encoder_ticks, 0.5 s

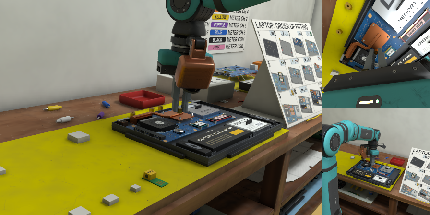R joints 11 -4 114 0 70 -136, 583 -103 868, -1 0 -100, -82 -57 1, 11. Camera 317 675 1086, 36 -90 -27, -91 -39 10
2174,1998,3347,2046,2849,504,11

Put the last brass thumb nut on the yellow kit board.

2189,2085,3254,2050,2854,1271,0
